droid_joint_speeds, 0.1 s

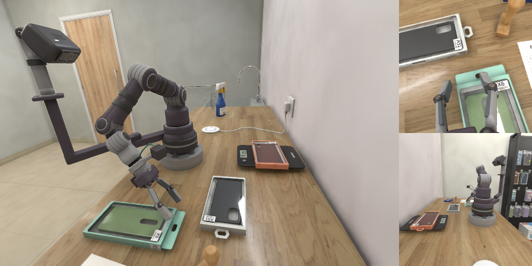R joints 50 60 -23 89 -63 21 106, 247 -172 956, 49 34 -80, 66 -75 8, 49. Camera 573 -304 1260, -77 53 -35, 59 81 -7

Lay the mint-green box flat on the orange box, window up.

[0.01, 0.22, 0.10, -0.19, 0.07, -0.07, 0.01, 0.47]
